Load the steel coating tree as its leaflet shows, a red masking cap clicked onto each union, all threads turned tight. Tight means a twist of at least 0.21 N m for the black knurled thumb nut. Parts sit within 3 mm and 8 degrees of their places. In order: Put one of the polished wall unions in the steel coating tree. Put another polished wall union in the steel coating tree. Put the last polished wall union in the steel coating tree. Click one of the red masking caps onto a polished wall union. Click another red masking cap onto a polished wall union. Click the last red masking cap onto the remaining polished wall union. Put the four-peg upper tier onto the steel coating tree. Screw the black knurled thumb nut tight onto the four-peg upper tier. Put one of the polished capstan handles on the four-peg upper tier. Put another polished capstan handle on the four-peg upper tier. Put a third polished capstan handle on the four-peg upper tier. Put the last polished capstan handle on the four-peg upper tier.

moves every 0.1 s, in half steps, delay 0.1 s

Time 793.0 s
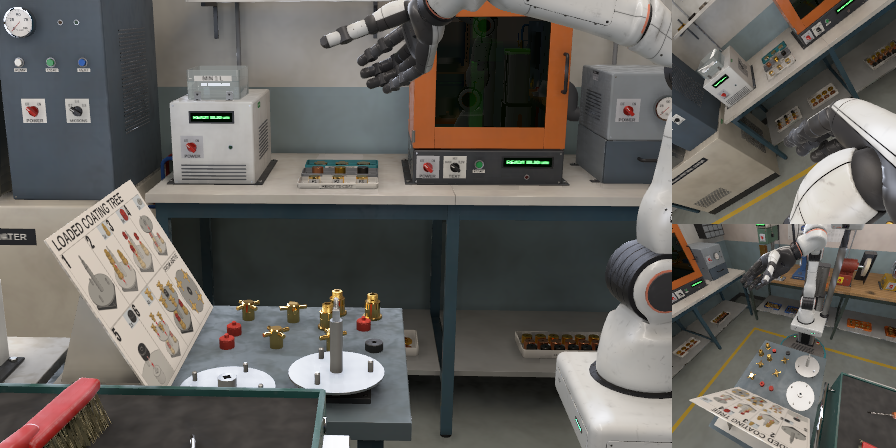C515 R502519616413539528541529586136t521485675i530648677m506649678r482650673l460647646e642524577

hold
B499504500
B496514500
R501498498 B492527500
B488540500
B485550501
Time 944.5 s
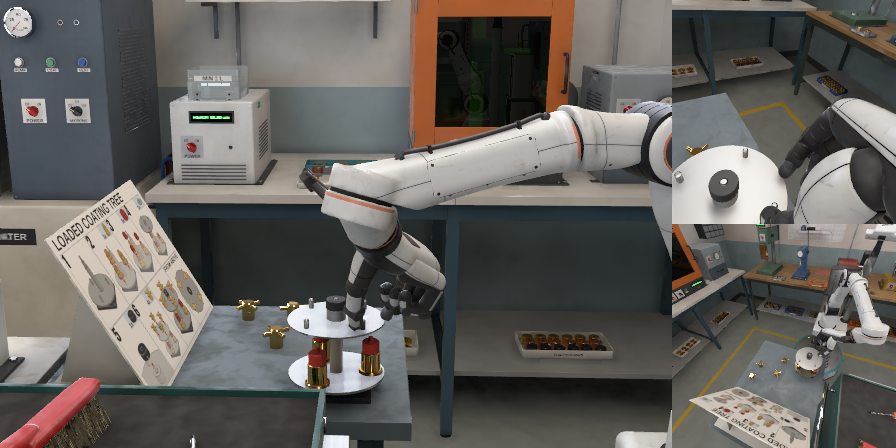C515 R508611537473591532578501563021t522539676i521600678m509562606r486557594l470556584e603543515

Rt496513497
R509498502t498503500i500498501
R512482497t499502500i500498500m500500499r500500499
R512468497t500506499i501494499m500500496r500500496l500500497
R508462506t501498500i500499500m499500500r499500500l500500501
R498468523500498500500l500500501
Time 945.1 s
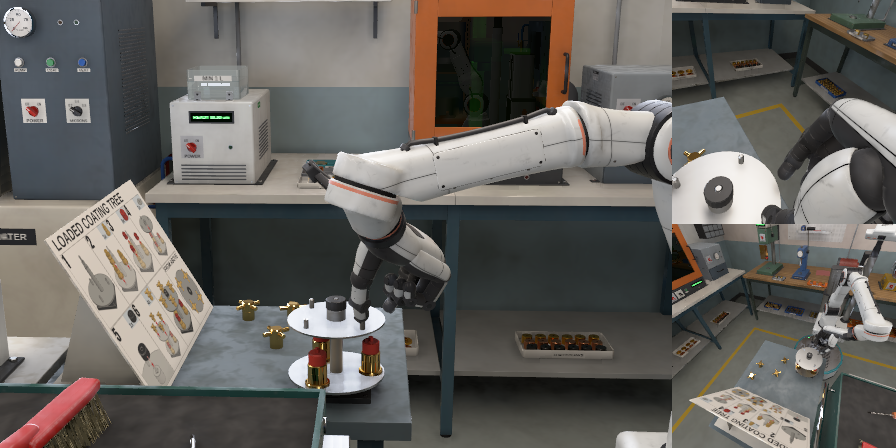C515 R510607536473591533578500563016t521541675i522596677m509562603r486557592l470556583e604543515

R486474549501496502500m500500502r500500502
R480480570502494501500
R473486584502492501500
R469490593503488503500
R469496598504488505500
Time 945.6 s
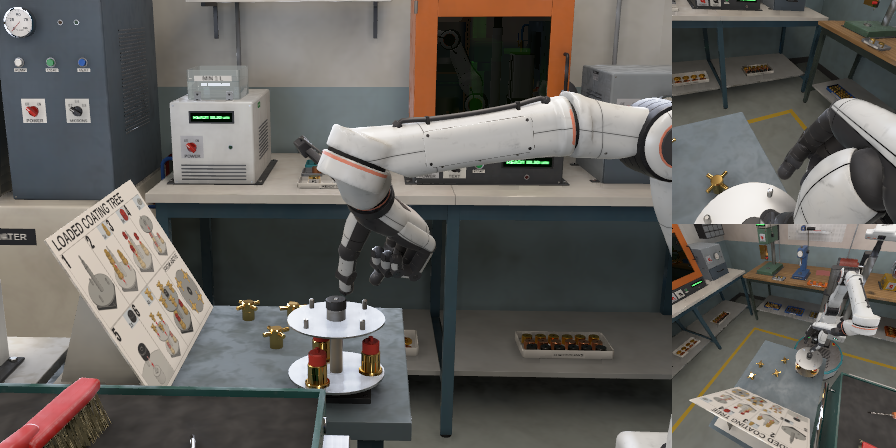C515 R504601552471590532574500567023t521535676i522598678m509562605r486557594l469556584e604542519

R470500595504488505500
R470508595505488505500
R470514595505488505500
R471520593504488505500
R471524593504488505500
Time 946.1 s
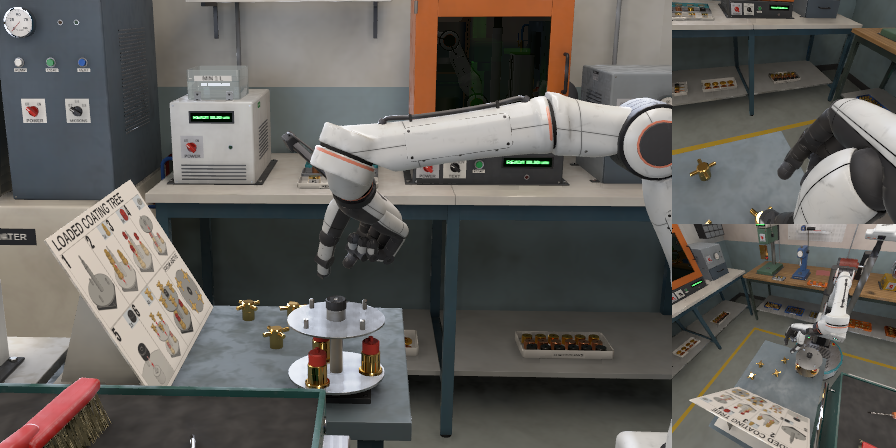C515 R495603578465589531566500575023t521535676i522598678m509562605r486557594l469556584e602543525

R471532591504488505500
R470536589504488505500
R472538586505488505500
R476538579505488505500
R482542563504490505500
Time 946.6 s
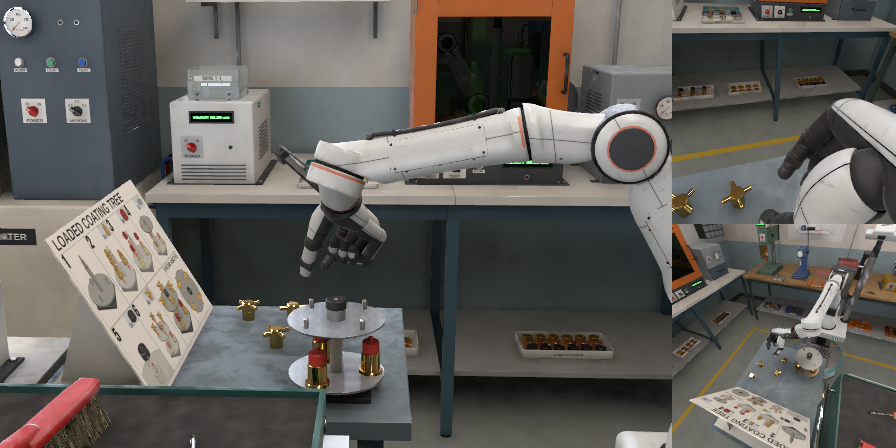C515 R486613602460587529558500582023t521535676i522598678m509562605r486557594l469556584e597546532

R488540541
R495542520501496504500
R499536504
hold
R501502498
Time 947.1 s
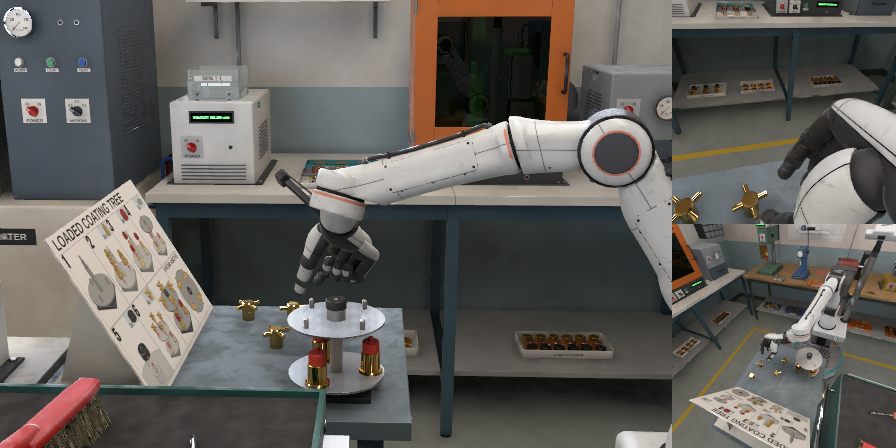C515 R483623610457586527554501584023t521535676i522598678m509562605r486557594l469556584e594548536

hold
hold
R502498499
hold
R501496498
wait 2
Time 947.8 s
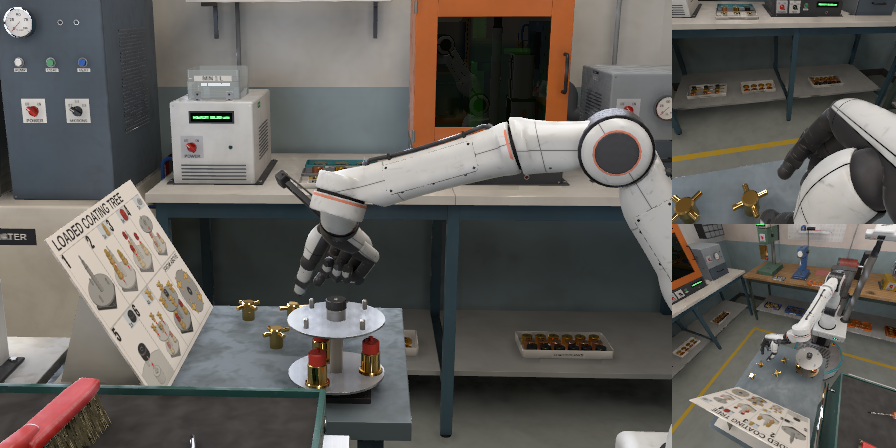C515 R483623610456586527554501584023t521535676i522598678m509562605r486557594l469556584e594548536

hold
R496508507
R488520516
R481532522
R479538522
R479540520
